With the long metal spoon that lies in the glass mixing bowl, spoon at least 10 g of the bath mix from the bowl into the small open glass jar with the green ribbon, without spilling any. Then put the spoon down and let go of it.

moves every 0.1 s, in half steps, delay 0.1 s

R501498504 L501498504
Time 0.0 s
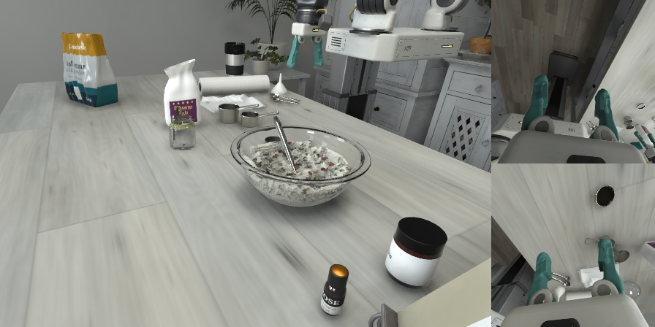C527 R540532450500600500411500455072e580427491 L678500437500600500411500455072e716451507

R499498498497500499500
R496498491495502498494
R490500480490506497500
R485502467483508496488
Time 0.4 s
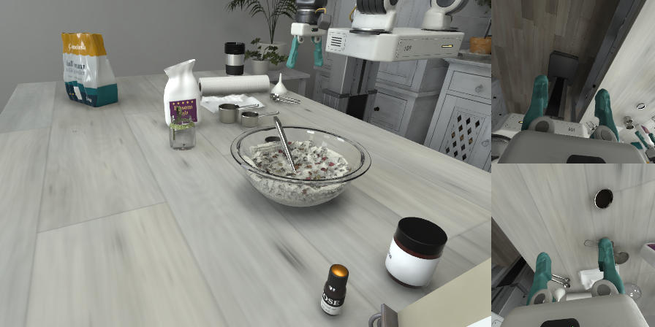C527 R540532448501600498410500456070e579427491 L678500437500600500411500455072e716451507

R481504452476510495500
R476504441471512492493
R471504434468514491500
R470504430468514489494
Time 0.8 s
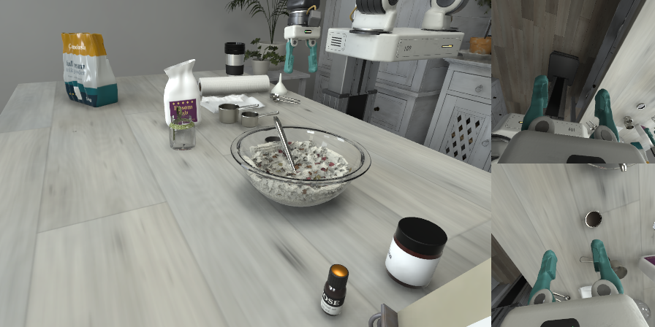C527 R535534437505598481407498464053e574430489 L678500437500600500411500455072e716451507

R471504428466514490500
R471502428466516490493
R470502432467516492500
R470502432467514492495
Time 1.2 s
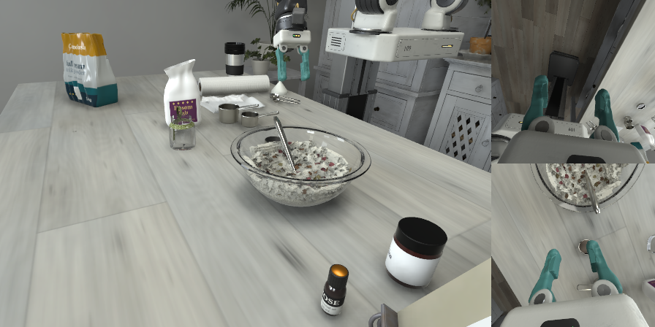C527 R529535421509591459403498474040e565436488 L678500437500600500411500455072e717451507

R474508435468512491500
R477514438473512492500
R483520448479510496500
R491524461486506497500
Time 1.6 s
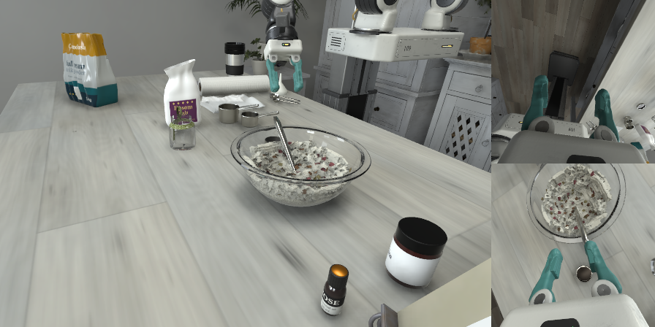C527 R523538408510580441401500483035e555445487 L678500437500600500411500455072e717451507

R498522473491504499500
R502516484
R504510494
hold
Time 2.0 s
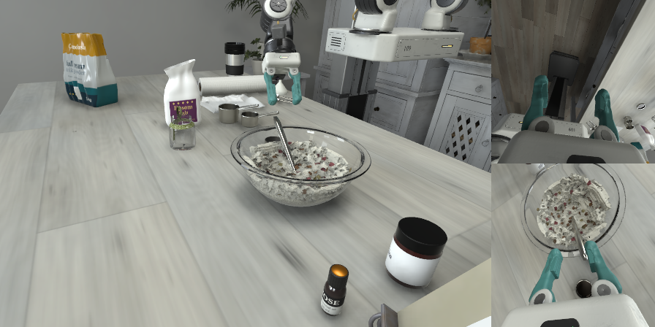C527 R522543402509577437401500485035e550451486 L678500437500600500411500455072e717451507

hold
hold
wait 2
R501494504
hold
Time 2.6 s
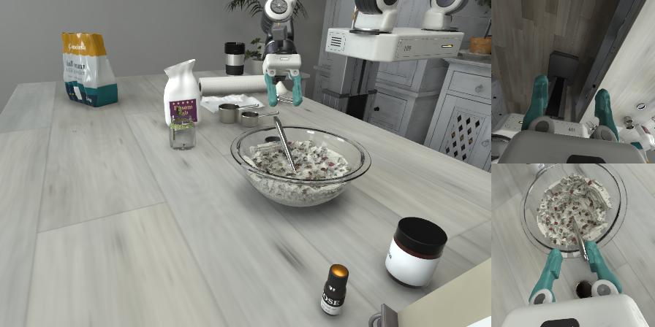C527 R523543402509577437401500485035e550452486 L678500437500600500411500455072e717451507

hold
R501498504
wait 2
R500502500500498500500
R500508494500496500500
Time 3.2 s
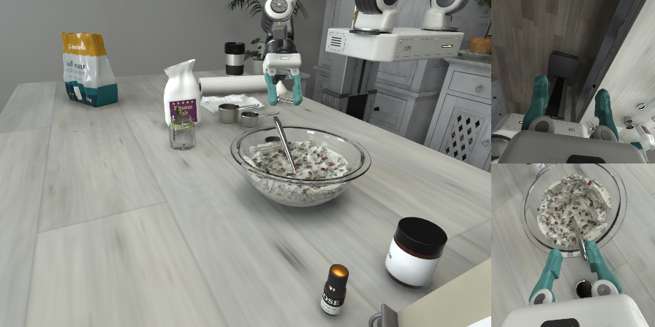C527 R523543402509577437401500485035e550452486 L678500437500600500411500455072e717451507

R498520484500494500500
R498530473500492500500
R499540466500490500500
R501546461500490500500
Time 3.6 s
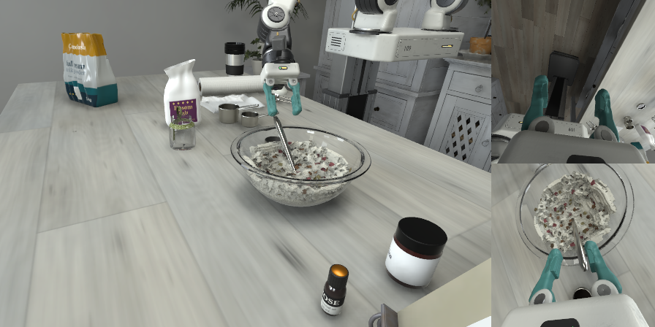C527 R522548397513577438402500480035e549457482 L678500437500600500411500455072e717451507

R504544462498492501500
R507542465
R507534474
R505526481
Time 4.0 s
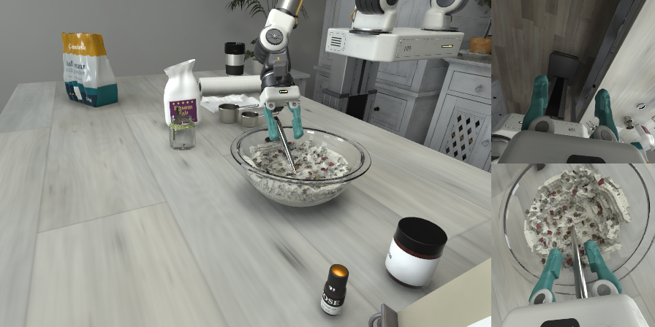C527 R523558389516577438403500475035e548468475 L678500437500600500411500455072e717451507

R506516487
R503510492
hold
hold
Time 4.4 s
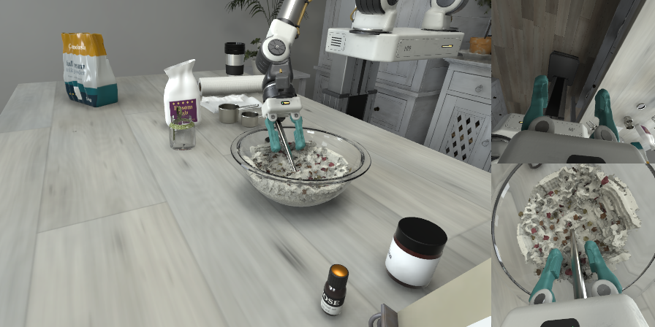C527 R524562386516577438403500475035e548473472 L678500437500600500411500455072e717451507

R501498502500500500465
hold
hold
hold
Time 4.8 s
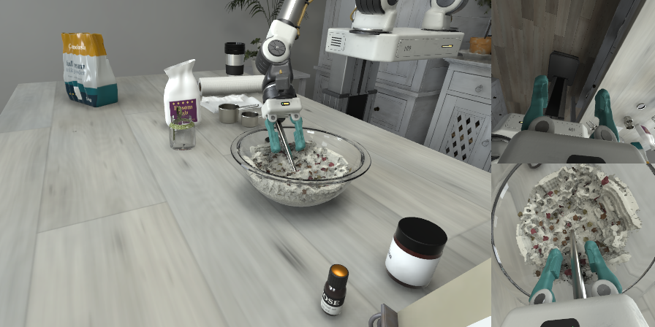C527 R524562386516577438403500475035e549474471 L678500437500600500411500455072e717451507

R501496504
hold
hold
hold
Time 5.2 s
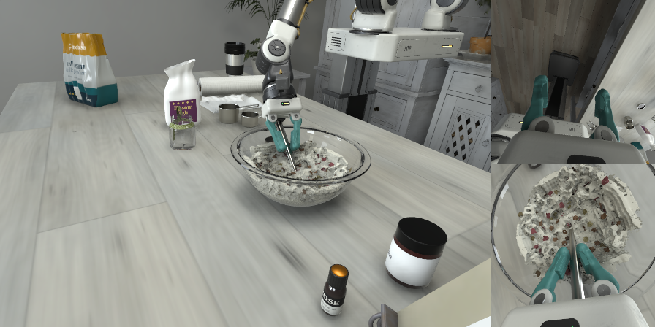C527 R524562386516577438403500475010e549474471 L678500437500600500411500455072e717451507

R501494504
R500492506497500499500
R499488509
R499482509496500500500
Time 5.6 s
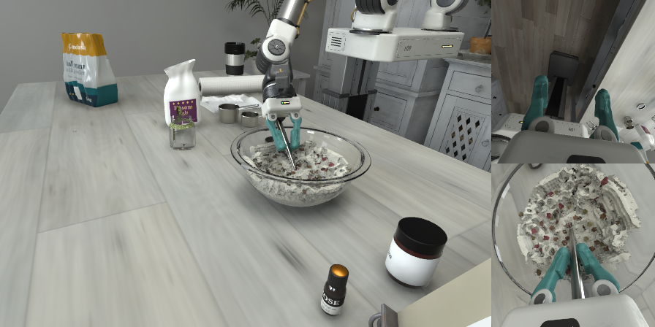C527 R524561386516577438403500476010e548473472 L678500437500600500411500455072e717451507

R501476508496500500500
R499474509496500500500
R501472508
R500470506497500499500
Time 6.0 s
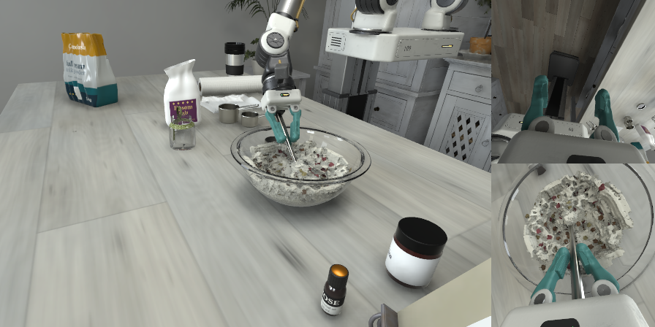C527 R523557388516575436403500476010e547470474 L678500437500600500411500455072e717451507

R500472506497500499500
R500472506496500500500
R501472508495500498500
R499470509495500498500
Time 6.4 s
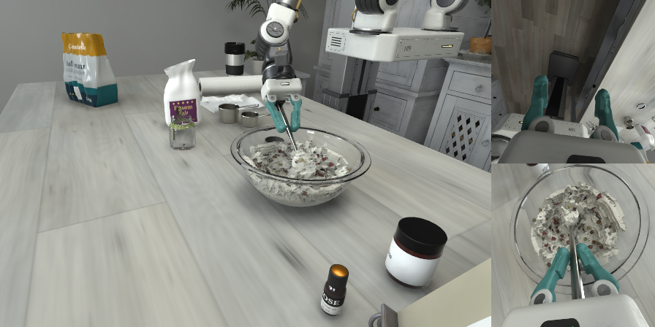C527 R523552388516574434403500476010e547466477 L678500437500600500411500455072e717451507

R497468514492498497500
R497468520488498498500
R495470524486500497500
R495474524488500496500
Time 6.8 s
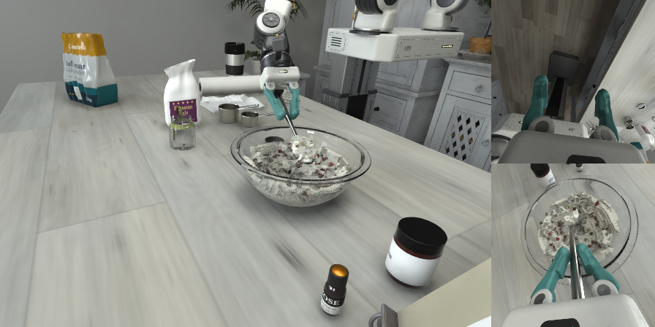C527 R523546391517569430403499475010e546463482 L678500437500600500411500455072e717451507

R497480519490500497500
R500486511493500499500
R500492506
hold
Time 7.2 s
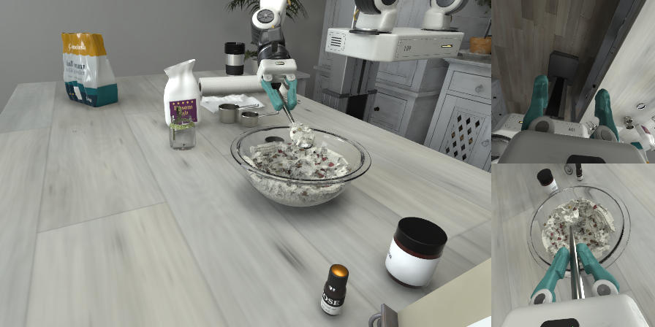C527 R522542394518565426403500476010e543462488 L678500437500600500411500455072e717451507

R501498504
hold
hold
hold
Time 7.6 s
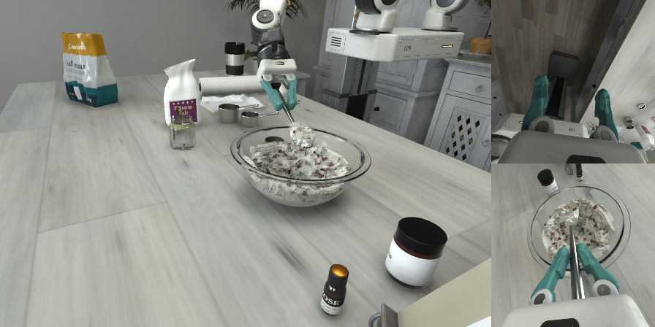C527 R522542394519564426403500476010e543462488 L678500437500600500411500455072e717451507

R501498502500500496500
R501498502501502491500
R501498502502506484500
R501496504506508478500
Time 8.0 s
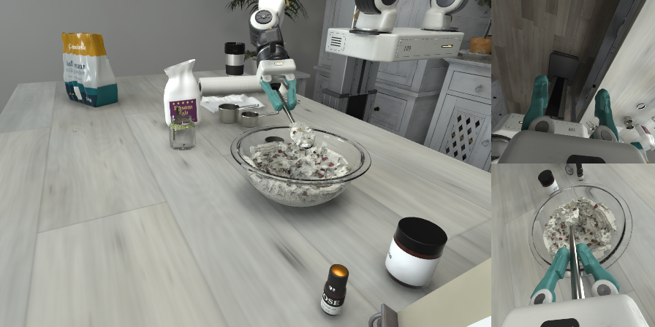C527 R522543394521564426403504477010e543463488 L678500437500600500411500455072e717451507

R501496504508510471500
R499494503508510467500
R499496503509512464500
R499496503509512464500
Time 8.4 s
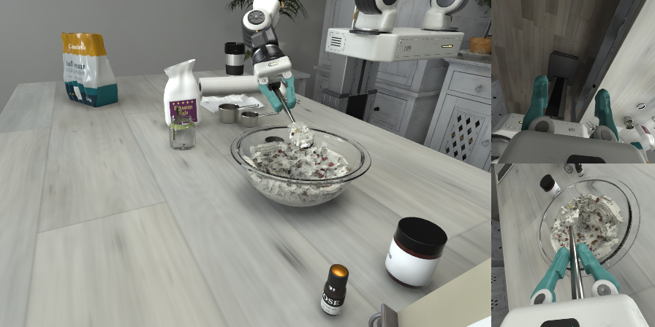C527 R521542394529563428405527485010e544464485 L678500437500600500411500455072e717451507

R501496502509512464500
R499494503509512464500
R500494500508512467500
R501496502509510468500e492530497
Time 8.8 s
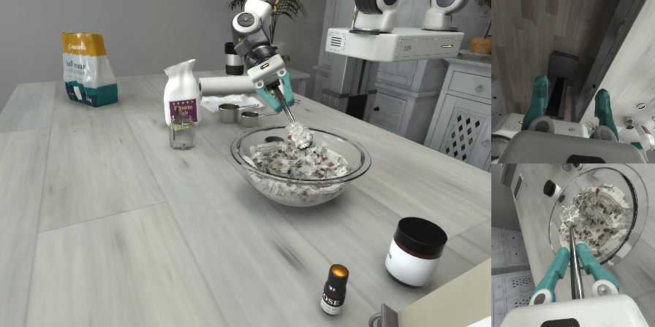C527 R521542394539560430414551496010e544468482 L678500437500600500411500455072e717451507

R501496502506508472500
R499496503504508479500e487528512
R501496502502504488500
R500496504499500498500
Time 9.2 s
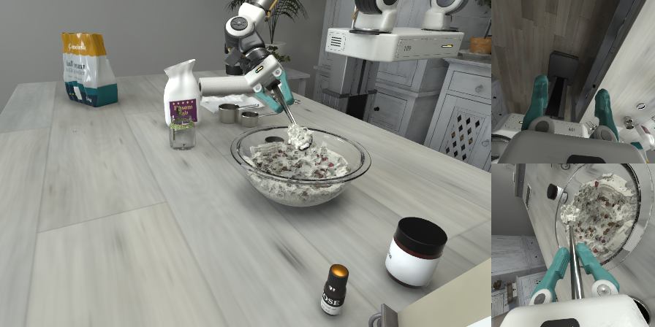C527 R521542393545555430425566503010e542473483 L678500437500600500411500455072e717451507

R501496504497496510500
R503496503494494517500
R503496503493492526500
R501496504493490531500
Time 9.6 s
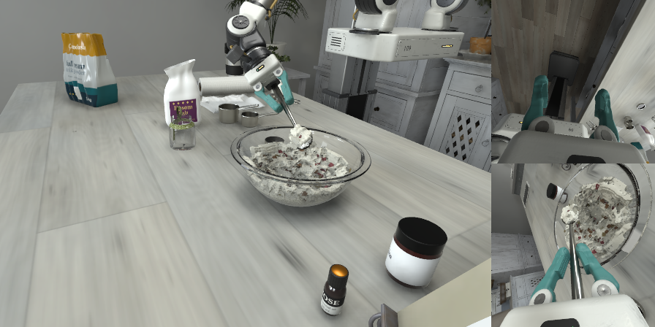C527 R521542394543557430420560499010e541473484 L678500437500600500411500455072e717451507

R501496504492488533500
R501496504491488536500
R501496502491488536500
R501496504491488536500
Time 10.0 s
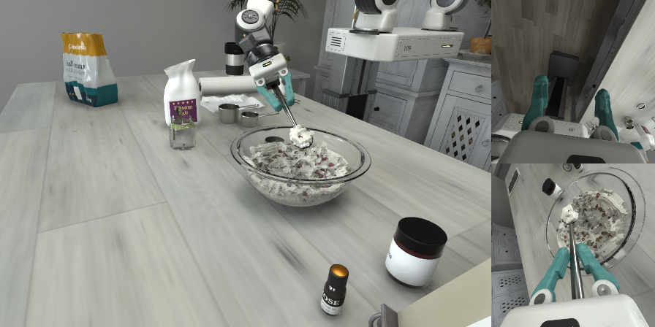C527 R521542394534563430408538489010e542468485 L678500437500600500411500455072e717451507

R501496504491488536500
R501496504491488536500
R503496503491488536500
R503496503491488536500
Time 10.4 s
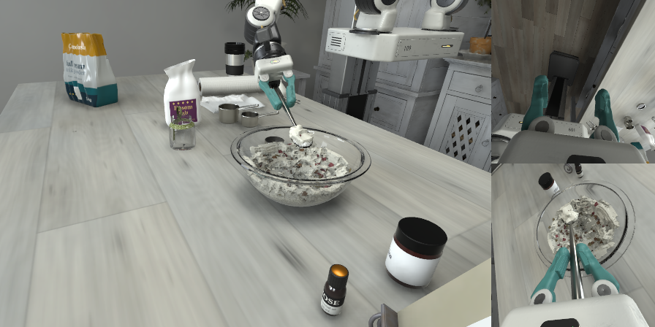C527 R521541394523565428403512479010e542465488 L678500437500600500411500455072e717451507

R503496503491488536500
R501496504491488536500
R501496504491488536500
R501496504490488534500
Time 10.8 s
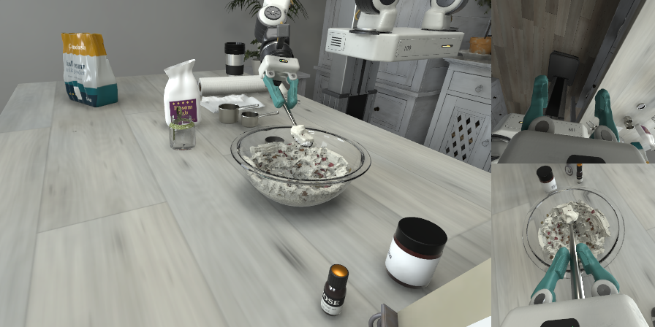C527 R522541394512565425406484471010e541463492 L678500437500600500411500455072e717451507

R503498503490488534500
R503498503489488537500
R501496504489488537500
R501496504490488534500
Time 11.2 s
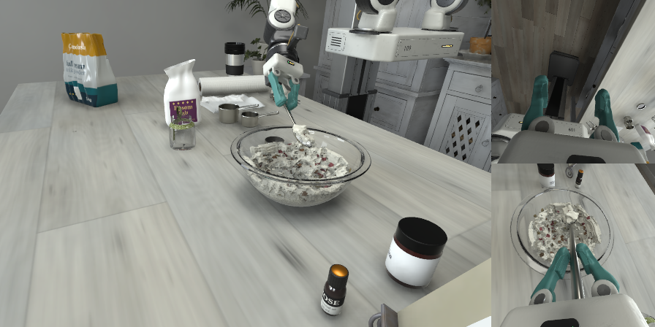C527 R522541394502562421416458465010e539465497 L678500437500600500411500455072e717451507

R501496504491490532500
R503498503493492526500
R501498504495494519500
R503498501496496512500
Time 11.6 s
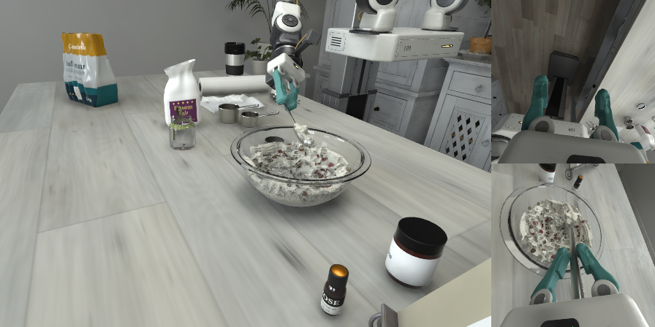C527 R522541394495557418430440462010e537469501 L678500437500600500411500455072e717451507

R501498502498500501500
R501496504501502491500
R501496504505506481500
R499496503507508474500
